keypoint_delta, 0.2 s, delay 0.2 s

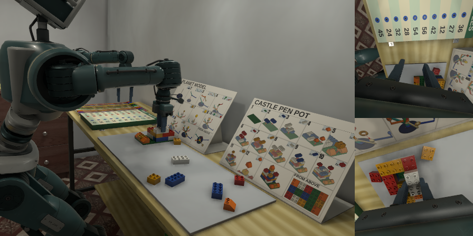R -46 368 1166, 0 100 0, 53 0 -85, 30. L -245 278 1317, 0 100 0, 96 0 29, 48. Base. Camera 441, 2 26 97, 100 -8 0

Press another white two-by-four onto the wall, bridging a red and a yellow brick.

R500500500490500515509500485 L500500500 B500500500
